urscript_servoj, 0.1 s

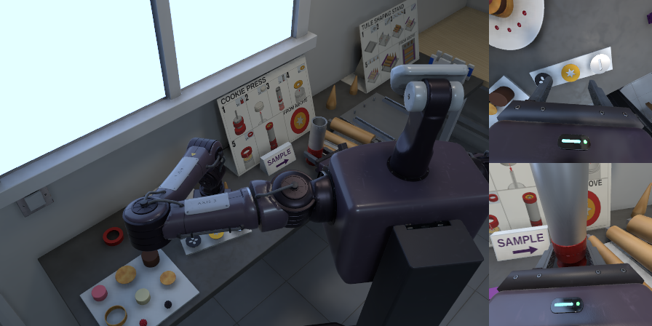R joints 48 28 -99 82 37 -23 -120, 613 11 42, 88 43 -21, 44 -90 0, 55. L joints 103 97 -116 126 -80 -9 -67, 305 392 85, 1 0 -100, -10 -99 0, 72. Torso joints 781. Base. Camera -514 390 1136, 71 -8 -70, -11 -99 -1
servoj([0.8309, 0.4900, -1.7313, 1.4269, 0.6474, -0.3993, -2.0896]) # right
rq_move(128) # right
servoj([1.8024, 1.7003, -2.0217, 2.2039, -1.3995, -0.1563, -1.1751]) # left
rq_move(88) # left
set_torso([0.781])
set_base([0.000, 0.000, 0.0000])

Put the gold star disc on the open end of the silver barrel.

servoj([0.8317, 0.4898, -1.7318, 1.4270, 0.6469, -0.4012, -2.0923]) # right
rq_move(155) # right
servoj([1.7796, 1.6909, -2.0398, 2.1902, -1.3608, -0.1730, -1.1851]) # left
set_base([0.000, 0.000, 0.0002])
